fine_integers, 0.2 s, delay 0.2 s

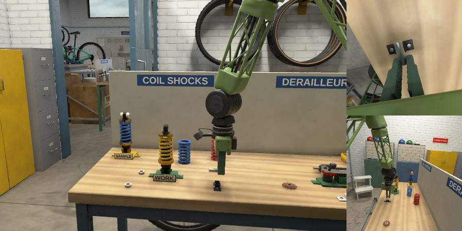R 624 80 43, 0 0 -100, 67 -74 0, 11. Base. Camera 86 773 429, 73 -65 -21, -67 -75 0
62353,8045,4292,29283,11340,-27,1116,0,0,0

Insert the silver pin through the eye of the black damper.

67575,9252,11425,29333,11212,-27,627,9,8,-1
